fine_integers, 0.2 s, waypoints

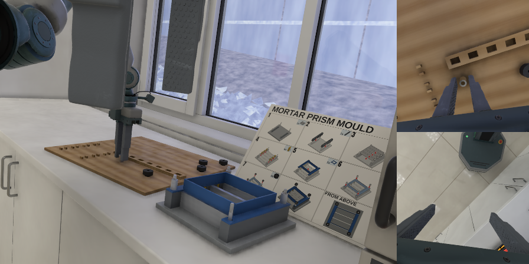R 496 -163 347, 0 0 -100, 0 100 0, 128. L 123 675 32, 0 0 -100, 82 -58 0, 27. Base. Camera 575 -384 361, -19 96 -19, 97 21 13
49583,-16342,34701,-4,-31396,20,12800,12334,67530,3238,-27876,-14462,-70,2702,0,0,0

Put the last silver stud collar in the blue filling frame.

49586,-16335,34701,-4,-31405,4,12800,12351,67528,3208,-27872,-14454,-80,2,1,-1,-1
